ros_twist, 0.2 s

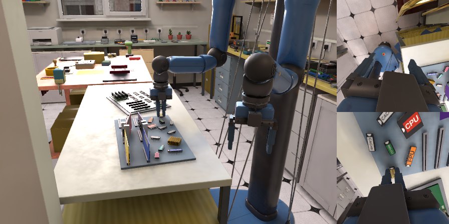R 410 -161 30, 0 0 -100, 97 -24 0, 14. L 354 365 114, 1 1 -100, 81 -59 0, 94. Base. Camera 827 879 477, -37 -85 -37, -92 40 0

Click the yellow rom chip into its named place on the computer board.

right_twist: {linear: {x: 0.010, y: -0.085, z: 0.059}, angular: {x: 0.00, y: 0.00, z: 0.00}}
right_gripper: {position: 0.000}
left_twist: {linear: {x: 0.000, y: 0.000, z: 0.000}, angular: {x: 0.00, y: 0.00, z: 0.00}}
left_gripper: {position: 0.094}
cmd_vel: {linear: {x: 0.000, y: 0.000}, angular: {z: 0.00}}
